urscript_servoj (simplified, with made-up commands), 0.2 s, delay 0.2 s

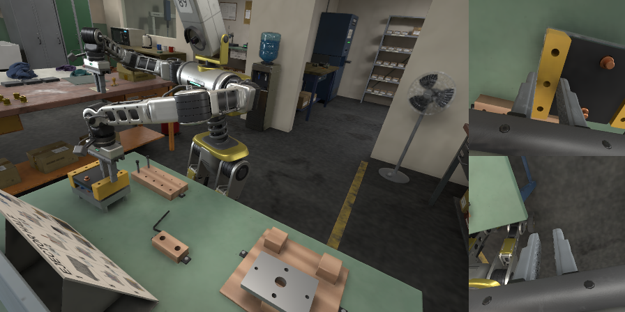R joints 88 72 -62 112 -80 115 29, 365 -340 291, 0 0 -100, 23 -97 0, 17. L joints 97 22 -107 83 98 -76 77, 493 82 122, 0 0 -100, 31 -95 0, 26. Torso joints 467. Base. Camera 667 821 590, -62 -63 -47, -74 66 9
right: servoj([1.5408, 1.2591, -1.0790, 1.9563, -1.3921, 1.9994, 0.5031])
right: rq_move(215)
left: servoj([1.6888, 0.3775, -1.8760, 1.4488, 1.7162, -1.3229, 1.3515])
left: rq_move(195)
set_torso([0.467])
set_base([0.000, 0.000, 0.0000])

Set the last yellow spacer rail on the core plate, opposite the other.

right: servoj([1.5406, 1.2576, -1.0794, 1.9545, -1.3929, 1.9995, 0.5029])
left: servoj([1.6706, 0.3759, -1.8806, 1.4403, 1.7035, -1.3102, 1.3475])
left: rq_move(255)
